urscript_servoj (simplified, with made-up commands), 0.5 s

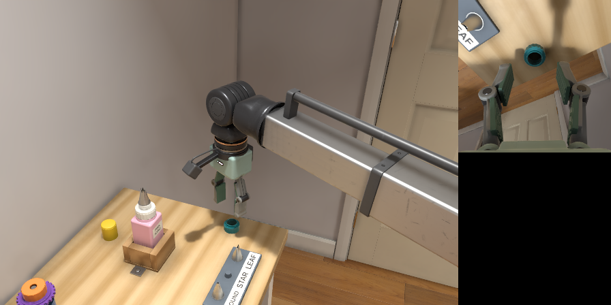R joints 22 94 177 177 0 -94 -86, 800 -309 894, 0 1 -100, 90 -44 0, 53. Torso joints 575. Base. Camera 533 348 1449, 33 -79 -52, -92 -39 1
servoj([0.3918, 1.6405, 0.177, 0.177, 0.0047, -1.6427, -1.5023])
rq_move(115)
set_torso([0.575])
set_base([0.000, 0.000, 0.0000])

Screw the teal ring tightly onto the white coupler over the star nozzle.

servoj([0.3976, 1.6298, 0.175, 0.175, 0.0016, -1.6266, -1.5933])
set_base([0.000, 0.000, -0.0001])
